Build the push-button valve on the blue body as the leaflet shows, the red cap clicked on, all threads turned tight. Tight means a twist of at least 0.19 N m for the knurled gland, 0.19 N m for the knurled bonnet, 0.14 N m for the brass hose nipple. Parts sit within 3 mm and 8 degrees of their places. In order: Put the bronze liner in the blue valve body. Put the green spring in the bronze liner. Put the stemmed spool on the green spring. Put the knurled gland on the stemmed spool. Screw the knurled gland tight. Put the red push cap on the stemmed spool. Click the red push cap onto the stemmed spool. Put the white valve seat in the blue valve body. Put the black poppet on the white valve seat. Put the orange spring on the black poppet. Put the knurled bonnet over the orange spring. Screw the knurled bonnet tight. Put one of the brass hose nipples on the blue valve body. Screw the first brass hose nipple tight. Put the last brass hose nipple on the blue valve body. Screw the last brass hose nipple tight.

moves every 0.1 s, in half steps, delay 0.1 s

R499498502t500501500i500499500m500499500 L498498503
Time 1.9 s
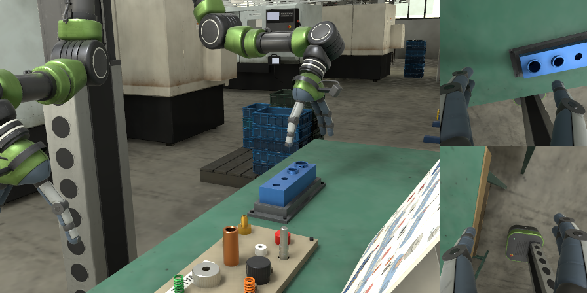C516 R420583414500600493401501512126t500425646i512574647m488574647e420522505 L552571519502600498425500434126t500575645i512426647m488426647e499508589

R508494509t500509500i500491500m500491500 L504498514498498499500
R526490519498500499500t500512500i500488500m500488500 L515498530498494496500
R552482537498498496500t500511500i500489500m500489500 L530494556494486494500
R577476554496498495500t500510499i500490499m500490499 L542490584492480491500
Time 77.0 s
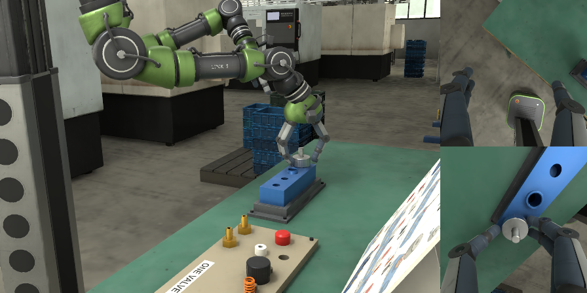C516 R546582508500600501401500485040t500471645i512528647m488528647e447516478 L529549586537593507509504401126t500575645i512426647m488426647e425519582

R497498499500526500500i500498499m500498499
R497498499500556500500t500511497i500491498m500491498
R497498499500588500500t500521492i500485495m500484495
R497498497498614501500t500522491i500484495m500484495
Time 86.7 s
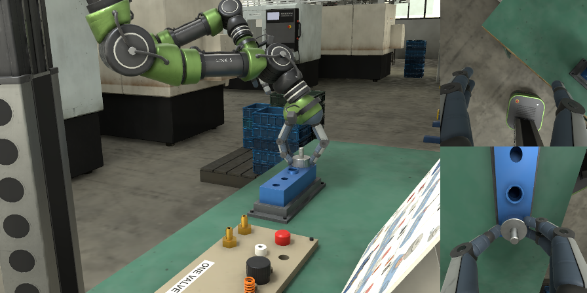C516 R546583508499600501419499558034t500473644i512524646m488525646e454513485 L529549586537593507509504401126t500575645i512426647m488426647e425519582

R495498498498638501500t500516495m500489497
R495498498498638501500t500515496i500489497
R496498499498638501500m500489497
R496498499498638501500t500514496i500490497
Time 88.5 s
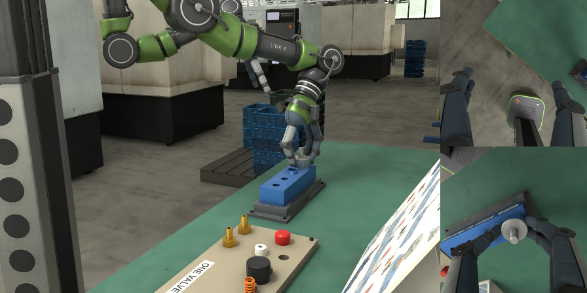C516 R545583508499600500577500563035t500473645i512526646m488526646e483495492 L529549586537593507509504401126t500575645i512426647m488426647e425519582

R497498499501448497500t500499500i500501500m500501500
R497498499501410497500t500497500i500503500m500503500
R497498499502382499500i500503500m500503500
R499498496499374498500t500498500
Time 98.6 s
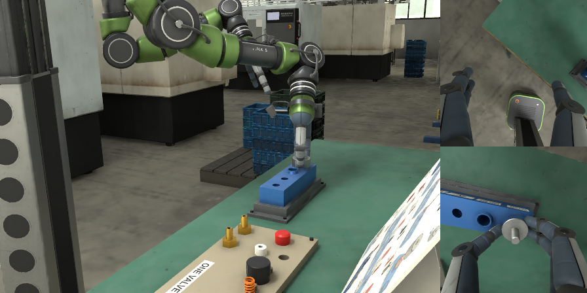C516 R545583507500600501525499597034t500475644i512526646m488526646e473503492 L529549586537593507509504401126t500575645i512426647m488426647e425519582

R498496501500528500500
R497496499498520501500
R497496499498516501500
R497498499500500500500
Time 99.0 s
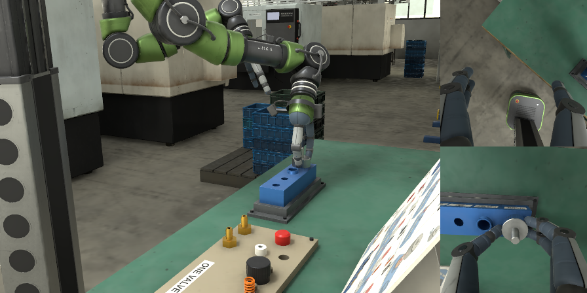C516 R545583507500600500539500592034t500475644i512526646m488526646e475501492 L529549586537593507509504401126t500575645i512426647m488426647e425519582

hold
hold
hold
hold
Rt500526490i500478493m500478494
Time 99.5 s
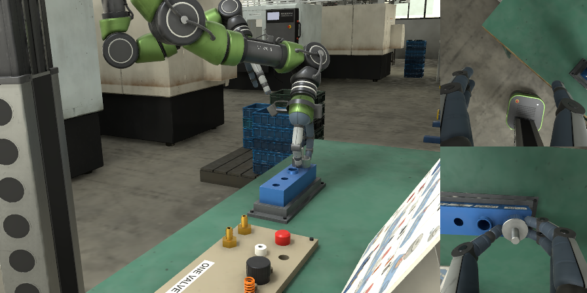C516 R545583507500600501538499592034t500475644i512526646m488526646e475501492 L529549586537593507509504401126t500575645i512426647m488426647e425519582

Rt500512497i500490498m500490498
Rt500499500i500501500m500501500
Rt500498500i500502500m500502500
Rt500498500i500503500m500503500
Rt500498500i500503500m500503500
hold
Rm500501500
Rt500498500
R497488499t500498500
R497474499t500498500
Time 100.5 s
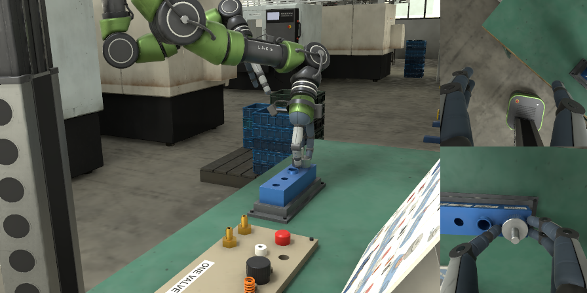C516 R545583508500600501538499592043t500470645i512530647m488530646e475501492 L529549586537593507509504401126t500575645i512426647m488426647e425519582

R497460499
R497452499t500499500
R497460499498500501500t500499501m500501500
hold
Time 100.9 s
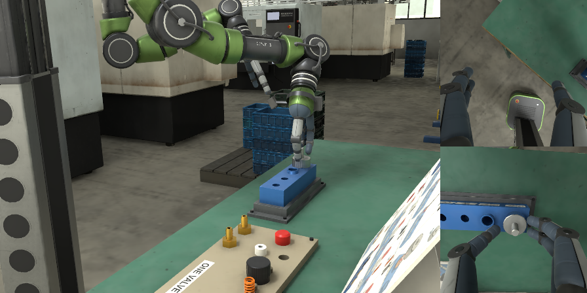C516 R545576508500600501538499592044t500469645i512530647m488530646e473502491 L529549586537593507509504401126t500575645i512426647m488426647e425519582

hold
Ri500501500
hold
hold
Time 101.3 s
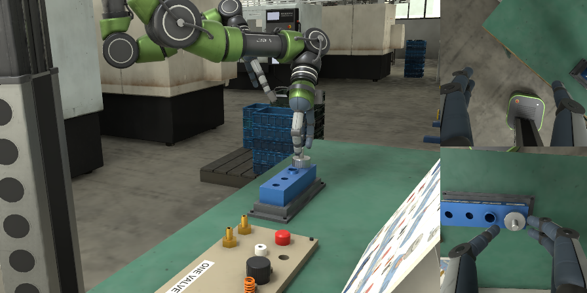C516 R545574507500600500538500592046t500468646i512531647m488531646e473502492 L529549586537593507509504401126t500575645i512426647m488426647e425519582

R497498499
R497496497501500497500t500506500i500495500m500496500
R495486491501500491500
R489476480502500482500i500495500m500496500
R483462468501498472500t500502499i500499500m500499500
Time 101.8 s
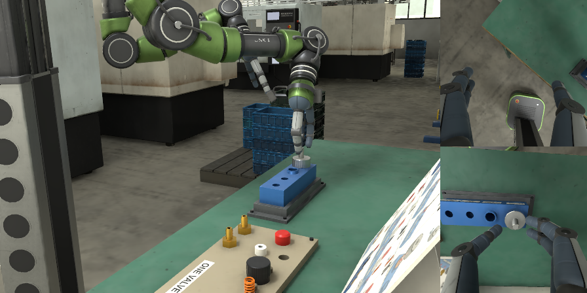C516 R545573506504600500538498592037t500473646i512527647m488528646e470505490 L529549586537593507509504401126t500575645i512426647m488426647e425519582

R478454455503498465500i500499500m500498500
R474450443501500460500i500499500m500498500
R471454434500500456500
R465462423495500455500
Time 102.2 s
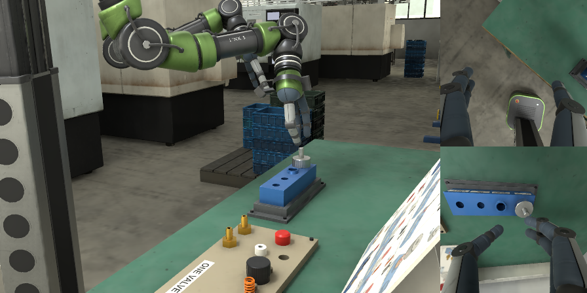C516 R542565499524597501537490593035t500474645i512526647m488526646e457512484 L529549586537593507509504401126t500575645i512426647m488426647e425519582

R464474413491500456500
R459492400488502460500
R457512392487502462500
R455532388485502469500
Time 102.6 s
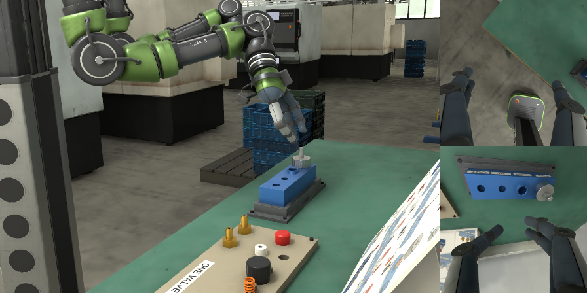C516 R536562481550587496533485593034t500474645i512525647m488526646e432519473 L529549586537593507509504401126t500575645i512426647m488426647e425519582

R456546390484502478500
R459556392482504489500
R459564393484504501500
R462564395487504513500
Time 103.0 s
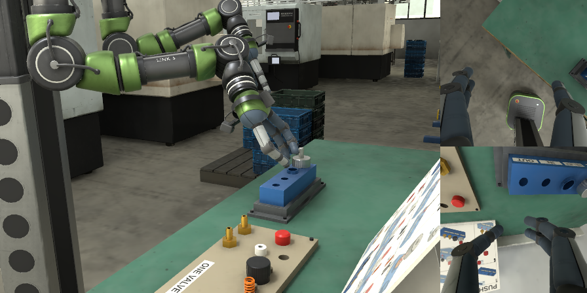C516 R529571461557581487534491594034t500474645i512525647m488525646e418519470 L529549586537593507509504401126t500575645i512426647m488426647e425519582

R464562394492502520500
R464554394496502527500
R466544402501502527500
R472528419504502524500
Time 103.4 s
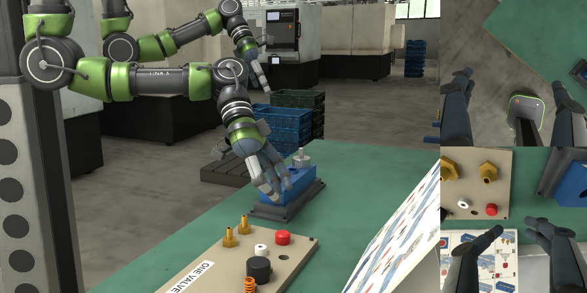C516 R523581443545588484535499594034t500474645i512525647m488525646e418519471 L529549586537593507509504401126t500575645i512426647m488426647e426519582

R479516444504500518500
R487506468501500510500
hold
hold
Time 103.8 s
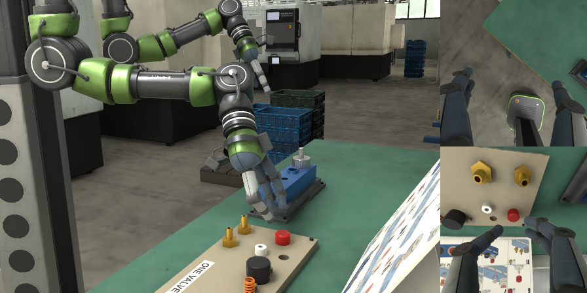C516 R520584435538592486535500594034t500474645i512525647m488525646e420519471 L529549586537593507509504401126t500575645i512426647m488426647e425519582

hold
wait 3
R501498502
hold
hold
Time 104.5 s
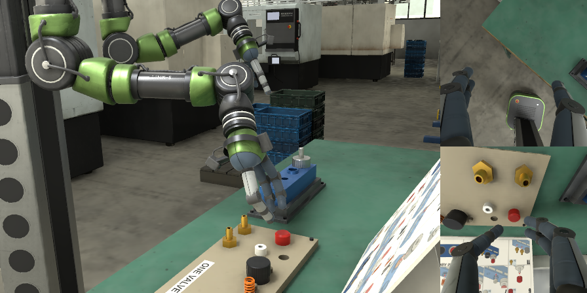C516 R520584435538592486535500594034t500474645i512525647m488525646e421519471 L529549586537593507509504401126t500575645i512426647m488426647e425519582

R498500501
hold
hold
R502502499502500506500
R505504496504500511500
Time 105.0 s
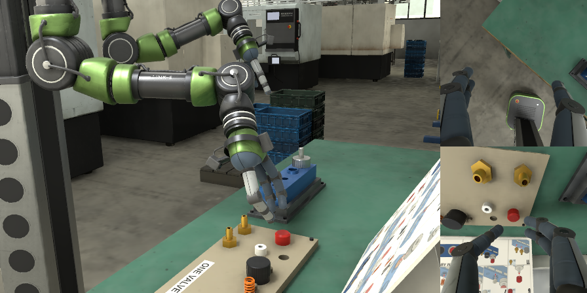C516 R520584435537592486535500594034t500474645i512525647m488525646e421519471 L529549586537593507509504401126t500575645i512426647m488426647e425519582

R513508494507500521500
R516512490512500528500
R520516489514500533500
R518518490514500535500
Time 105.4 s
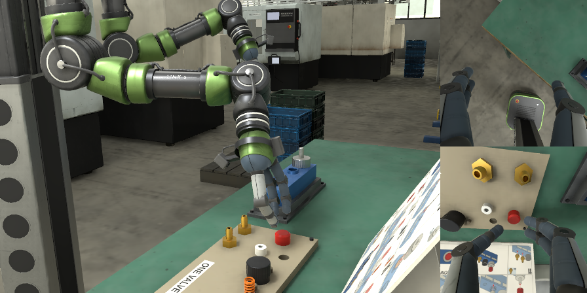C516 R523586434523597492535500594034t500474645i512525647m488525646e432519469 L529549586537593507509504401126t500575645i512426647m488426647e425519582

R514518493514500535500
R509518495513500532500
R504518499508500523500
R500520500505500515500
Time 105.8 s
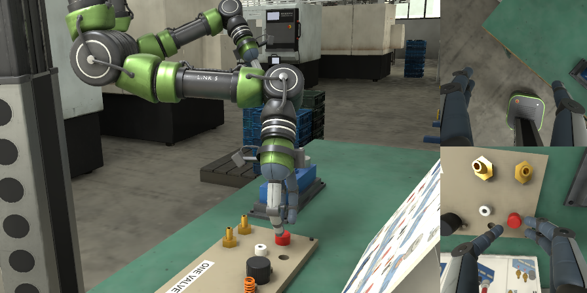C516 R525590433504600499535500594034t500474645i512525647m488525646e445516467 L529549586537593507509504401126t500575645i512426647m488426647e425519582

R498522501
R498520501
R498518501
R500512500
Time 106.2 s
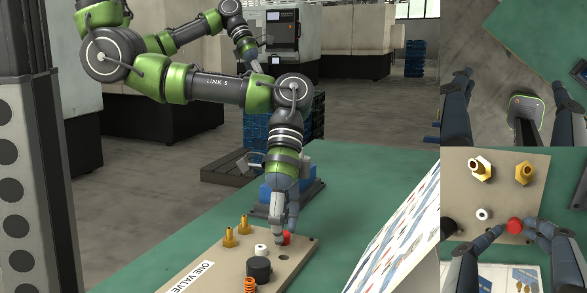C516 R524594433500600500535500594034t500474645i512525647m488525646e448516466 L529549586537593507509504401126t500575645i512426647m488426647e425519582

R500508500
R497506499
hold
hold
